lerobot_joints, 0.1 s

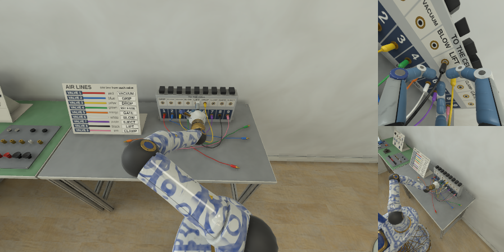R joints -65 67 -61 119 10 -46 113, 683 106 1006, 98 -2 -22, 9 -87 48, 22, tips 0 -19 132, 16 10 133, -17 10 133. Torso joints 571. Base. Head 0 48. Camera 19 151 1594, 67 0 -74, 0 -100 0
{"j1.pos": -64.8, "j2.pos": 67.3, "j3.pos": -60.7, "j4.pos": 118.7, "j5.pos": 10.3, "j6.pos": -45.7, "j7.pos": 112.6, "grip.pos": 16, "thumb_x.pos": 0.0, "thumb_y.pos": -19.0, "thumb_z.pos": 132.1, "index_x.pos": 16.4, "index_y.pos": 9.5, "index_z.pos": 132.5, "middle_x.pos": -16.8, "middle_y.pos": 9.7, "middle_z.pos": 132.6, "t1.pos": 571.2, "forward.pos": 0.0, "left.pos": 0.0, "turn_left.pos": 0.0, "pan.pos": 0.0, "tilt.pos": 47.9}

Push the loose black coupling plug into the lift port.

{"j1.pos": -64.9, "j2.pos": 67.4, "j3.pos": -60.7, "j4.pos": 118.7, "j5.pos": 10.5, "j6.pos": -45.8, "j7.pos": 112.6, "grip.pos": 12, "thumb_x.pos": 0.0, "thumb_y.pos": -15.5, "thumb_z.pos": 132.1, "index_x.pos": 13.4, "index_y.pos": 8.0, "index_z.pos": 132.5, "middle_x.pos": -13.7, "middle_y.pos": 8.2, "middle_z.pos": 132.6, "t1.pos": 571.2, "forward.pos": 0.2, "left.pos": 0.0, "turn_left.pos": 0.0, "pan.pos": 0.0, "tilt.pos": 47.9}
